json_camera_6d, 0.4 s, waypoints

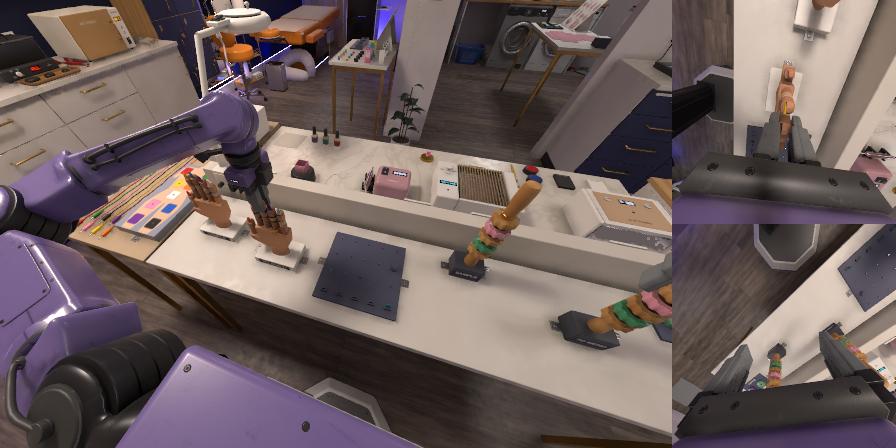R 373 87 219, 0 64 76, -65 -58 49, 94. L -182 -50 563, 1 64 77, 30 -74 61, 17. Base. Camera 618, 0 -65 -76
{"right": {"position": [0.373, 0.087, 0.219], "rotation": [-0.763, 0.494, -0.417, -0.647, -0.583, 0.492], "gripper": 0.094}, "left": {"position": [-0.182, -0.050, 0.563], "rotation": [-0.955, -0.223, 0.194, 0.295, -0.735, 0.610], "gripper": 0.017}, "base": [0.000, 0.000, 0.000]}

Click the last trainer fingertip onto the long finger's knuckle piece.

{"right": {"position": [0.373, 0.085, 0.221], "rotation": [-0.763, 0.494, -0.417, -0.647, -0.582, 0.493], "gripper": 0.094}, "left": {"position": [-0.182, -0.040, 0.575], "rotation": [-0.955, -0.223, 0.195, 0.296, -0.731, 0.615], "gripper": 0.000}, "base": [0.000, 0.000, 0.000]}
